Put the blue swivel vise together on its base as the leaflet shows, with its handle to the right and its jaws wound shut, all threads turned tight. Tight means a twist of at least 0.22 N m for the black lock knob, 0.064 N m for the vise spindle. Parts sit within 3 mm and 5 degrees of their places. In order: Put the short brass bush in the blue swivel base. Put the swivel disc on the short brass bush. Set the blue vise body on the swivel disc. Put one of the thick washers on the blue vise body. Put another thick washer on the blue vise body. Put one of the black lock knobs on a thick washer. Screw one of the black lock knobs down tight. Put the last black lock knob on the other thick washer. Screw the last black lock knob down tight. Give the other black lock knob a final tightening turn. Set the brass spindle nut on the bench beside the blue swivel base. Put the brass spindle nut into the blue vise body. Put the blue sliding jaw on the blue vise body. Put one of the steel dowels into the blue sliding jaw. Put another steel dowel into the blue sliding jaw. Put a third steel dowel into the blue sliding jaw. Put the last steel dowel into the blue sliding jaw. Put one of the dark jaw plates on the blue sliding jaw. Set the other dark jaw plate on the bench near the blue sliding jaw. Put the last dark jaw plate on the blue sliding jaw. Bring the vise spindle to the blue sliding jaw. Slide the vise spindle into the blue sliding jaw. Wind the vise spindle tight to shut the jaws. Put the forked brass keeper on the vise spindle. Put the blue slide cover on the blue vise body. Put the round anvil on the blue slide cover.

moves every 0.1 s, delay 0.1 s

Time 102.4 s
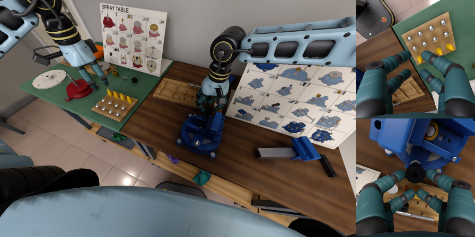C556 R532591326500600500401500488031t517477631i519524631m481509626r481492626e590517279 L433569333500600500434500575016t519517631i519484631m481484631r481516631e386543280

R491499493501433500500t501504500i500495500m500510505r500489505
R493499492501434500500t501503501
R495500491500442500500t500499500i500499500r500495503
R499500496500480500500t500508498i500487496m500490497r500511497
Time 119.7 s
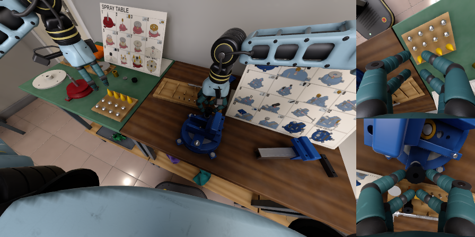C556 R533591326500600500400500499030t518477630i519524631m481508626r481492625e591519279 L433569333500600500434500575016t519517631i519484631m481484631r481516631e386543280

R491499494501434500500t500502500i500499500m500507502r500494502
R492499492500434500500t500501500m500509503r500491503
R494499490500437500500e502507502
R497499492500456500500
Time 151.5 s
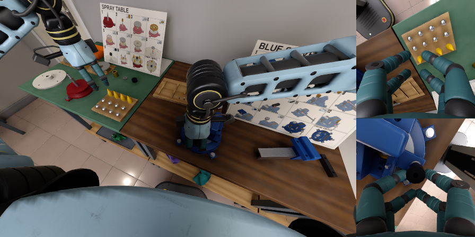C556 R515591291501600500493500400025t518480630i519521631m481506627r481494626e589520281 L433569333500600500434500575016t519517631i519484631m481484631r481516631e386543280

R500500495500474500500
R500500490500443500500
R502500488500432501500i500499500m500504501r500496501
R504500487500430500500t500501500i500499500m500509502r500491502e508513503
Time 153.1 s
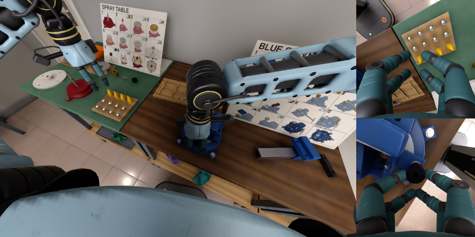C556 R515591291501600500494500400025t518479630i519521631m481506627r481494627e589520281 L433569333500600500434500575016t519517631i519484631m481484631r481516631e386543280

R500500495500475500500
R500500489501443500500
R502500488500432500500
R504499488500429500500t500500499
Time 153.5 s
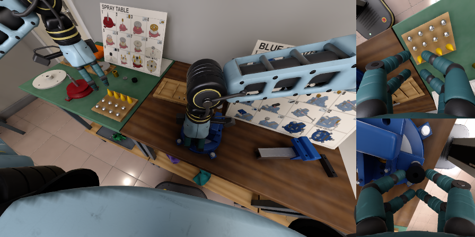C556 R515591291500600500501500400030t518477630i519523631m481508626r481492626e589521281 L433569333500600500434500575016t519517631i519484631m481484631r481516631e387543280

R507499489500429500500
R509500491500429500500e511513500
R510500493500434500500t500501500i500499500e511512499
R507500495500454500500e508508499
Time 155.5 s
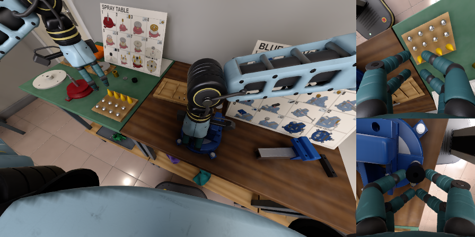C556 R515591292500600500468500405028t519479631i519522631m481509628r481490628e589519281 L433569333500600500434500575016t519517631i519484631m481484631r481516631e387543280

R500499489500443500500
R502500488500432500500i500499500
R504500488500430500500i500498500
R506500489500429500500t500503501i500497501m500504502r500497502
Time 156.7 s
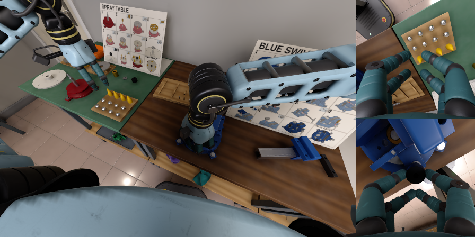C556 R516591288500600500547500412025t518480630i519521631m481506626r481494626e591525282 L433569333500600500434500575016t519517631i519484631m481484631r481516631e386543280

R500499510501570500500t500502500i500496499m500499500r500501500e494483495
R501499509501562500500t500499500i500501500m500500499r500500499
R501499502500521500500t500498500i500503500m500502500r500498500
R500499495500475500500t500498500m500502500
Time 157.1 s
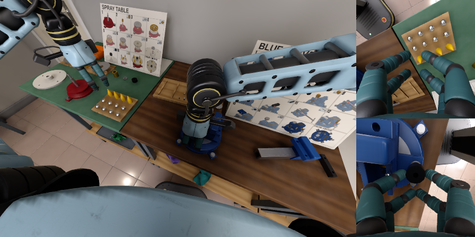C556 R515591292500600500469500405028t518478631i519523631m481507627r481493627e589520281 L433569333500600500434500575016t519517631i519484631m481484631r481516631e386543280

R501500489500443500500m500502500r500498500
R502500488500432501500i500499500m500505501r500495501
R504500488500430500500t500501500i500499500m500510502r500490502
R506500489500429500500t500504500i500495500m500510504r500490504e510512501
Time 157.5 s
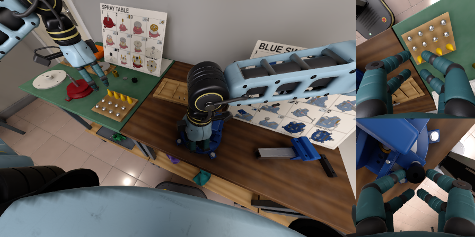C556 R515591289500600500534500406031t518477631i519524631m481510627r481489627e590523282 L433569333500600500434500575016t519517631i519484631m481484631r481516631e386543280

R508500490500429500500t500505499i500492498m500499501r500501501
R509500493500437500500t500512496i500479492m500482494r500518494
R504499497500479500500t500520491i500468484m500469484r500531484
R497499502500526500500t500519492i500470485m500475486r500525486
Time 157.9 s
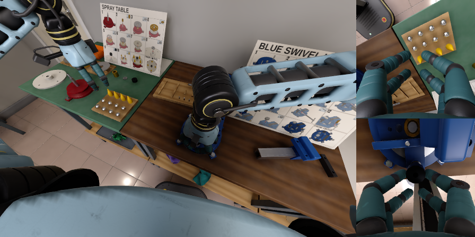C556 R518591286500600500592500460025t518480630i519521631m481507627r481492627e593528282 L433569333500600500434500575016t519517631i519484631m481484631r481516631e386543280

R493499505500557500500t500517494i500475489m500485493r500515493
R493499507500568500500t500513496i500479492m500490496r500510496
R495499509501571500500t500510497i500482494m500493497r500507498e491483497
R497499510501571500500t500507498i500488496m500495498r500504498e492483496
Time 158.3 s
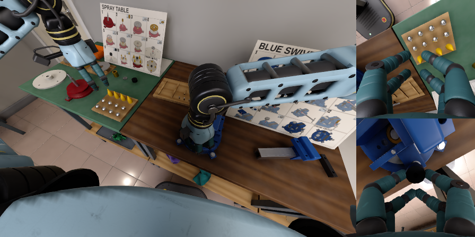C556 R516591288500600500557500418024t518480630i519520630m481505627r481494627e591525283 L433569333500600500434500575016t519517631i519484631m481484631r481516631e387543280

R500499510501571500500t500503499i500496499m500498499r500502499e494484495
R502499509500562500500t500499500i500501500m500501500r500499500e496487495
R501500502500521500500t500497500i500503500m500503500r500498500
R500500495500475500500t500497500r500497500
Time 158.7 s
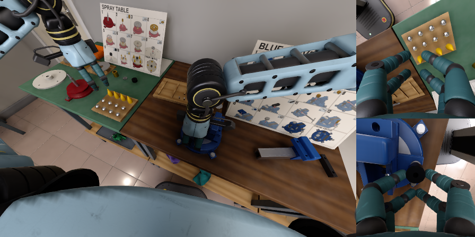C556 R515591292500600500469500405027t518479630i519522631m481507628r481493628e589520281 L433569333500600500434500575016t519517631i519484631m481484631r481516631e386543280

R500500489500443500500
R502499488500432501500i500499500m500503500r500497500
R505500488500429500500t500501500i500499500m500510502r500491502
R507500489500429500500t500503501i500496500m500510503r500491503
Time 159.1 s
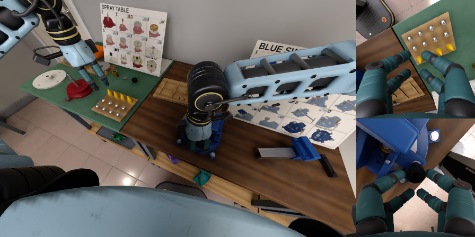C556 R515591290500600500523500403031t518476630i519524631m481509628r481490628e590523282 L433569333500600500434500575016t519517631i519484631m481484631r481516631e387543280

R508500490500430500500i500496500m500508503r500492503e510514501
R508500493500438500500t500504501e510512500
R503500497500479500500t500504499i500493498m500494499r500506499e504501499
R497500502500525500500t500513495i500478492m500480492r500521492
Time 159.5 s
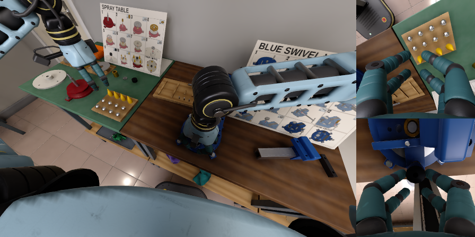C556 R518591286500600500591500459028t518478632i519522631m481518631r481482631e593528283 L433569333500600500434500575016t519517631i519484631m481484631r481516631e386543280

R493500505500557500500t500518492i500470486m500472486r500528486
R493499507500568500500t501514494i500476490m500483491r500517491
R495499509501570500500t501512496i500479492m500493497r500507497
R498499510501571500500t500508498i500486496m500496499r500503499
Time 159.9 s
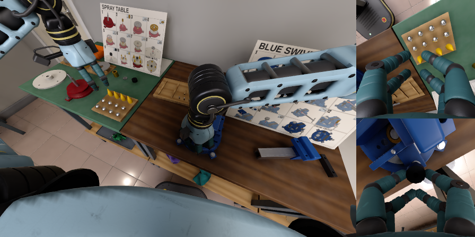C556 R515591288500600500548500412025t518480630i519521631m481506626r481495626e591525282 L433569333500600500434500575016t519517631i519484631m481484631r481516631e387543280

R501499510501571500500t500503500i500495499m500499500r500501500e495484495
R502499509500563500500t499499500i500501500m500501500r500499500e496485494
R501499502500521500500t500498500i500503500m500503500r500498500
R500499495500474500500t500497500i500503500r500497500
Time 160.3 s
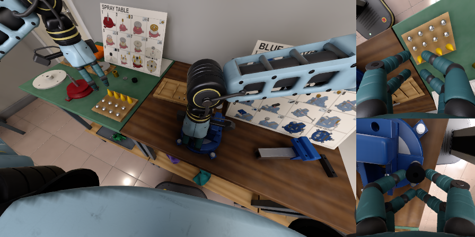C556 R515591292500600500468500405028t518478631i519522631m481507627r481493627e589520281 L433569333500600500434500575016t519517631i519484631m481484631r481516631e387543280

R501500489500443500500
R502500488500432501500i500500499m500503500r500497500
R504500488500430501500t500501500i500499500m500510502r500490502
R506499489500429501500i500499500m500511503r500488503
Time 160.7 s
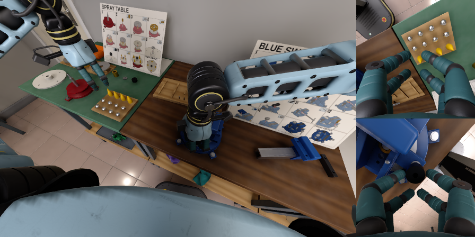C556 R515591289500600500534500406032t518476631i519524631m481510627r481490627e590523282 L433569333500600500434500575016t519517631i519484631m481484631r481516631e387543280

R509499490500429500500t500501500m500511503r500489503e510512500
R510500493501434500500r500492502
R507500495501454500500
Rt501499500m500503501
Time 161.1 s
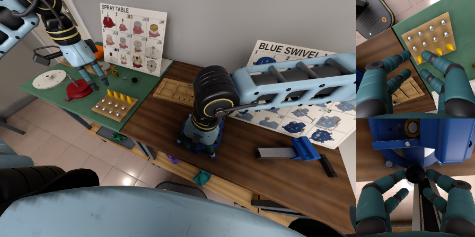C556 R518591286500600500593501463031t518477631i519524631m481521630r481478630e594528282 L433569333500600500434500575016t519517631i519484631m481484631r481516631e386543280

hold
hold
hold
Rt500505500i500495500m500495500r500504501
R501500499500500500500
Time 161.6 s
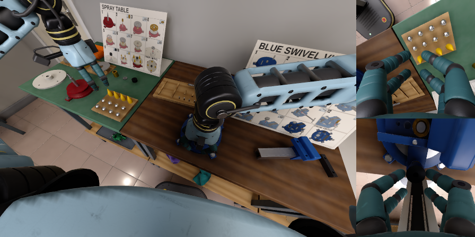C556 R518591286500600500597500474032t519476631i519524631m481523631r481477630e595529282 L433569333500600500434500575016t519517631i519484631m481484631r481516631e386543280

Ri500498500
Rt500499500i500501500m500495500r500505500
Rr500506500
Rm500495501r500506500
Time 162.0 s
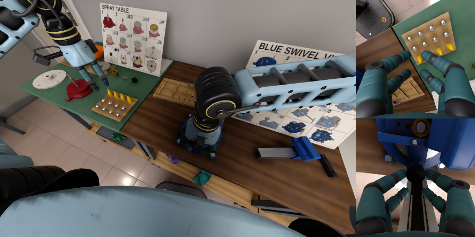C556 R518591286500600500597500474029t519478631i519523632m481518631r481481631e595529282 L433569333500600500434500575016t519517631i519484631m481484631r481516631e387543280

Rm500495500r500506500
Rm500495500r500505500
Rt500506498i500491497m500493497r500508497
Rt500517494i500475490m500479489r500521489
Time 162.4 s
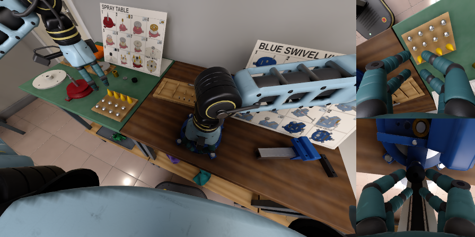C556 R518591286500600500597500474030t519477631i519524632m481513631r481488631e595529282 L433569333500600500434500575016t519517631i519484631m481484631r481516631e386543280

Rt500526489i500462481m500468479r500532479
Rt500527487i500460477m500469478r500530477
Rm500471479r500529478
R501499500r500528479
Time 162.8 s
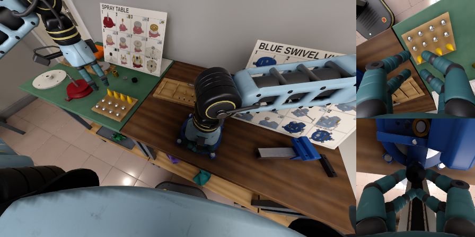C556 R518591286500600500597500474024t519480630i519520631m481505628r481496628e595529282 L433569333500600500434500575016t519517631i519484631m481484631r481516631e387543280

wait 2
R500498501500508500500
R499498502500516500500
R499498502500521500500
R499498502501522500500
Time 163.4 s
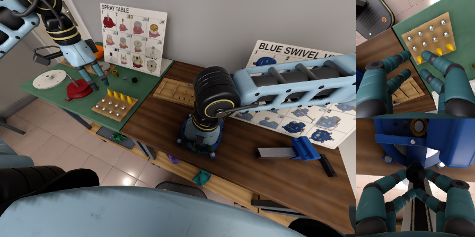C556 R518591286500600500595500469024t519480630i519520631m481505628r481496628e594529283 L433569333500600500434500575016t519517631i519484631m481484631r481516631e387543280

R498498502501522500500
R498498501501522500500
R498498501500523500500
R499498502500521500500
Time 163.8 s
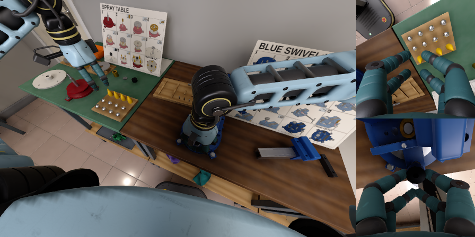C556 R517591287500600500581500442023t519481630i519520631m481505628r481496628e593527283 L433569333500600500434500575016t519517631i519484631m481484631r481516631e387543280

R499498501500515500500
hold
hold
hold
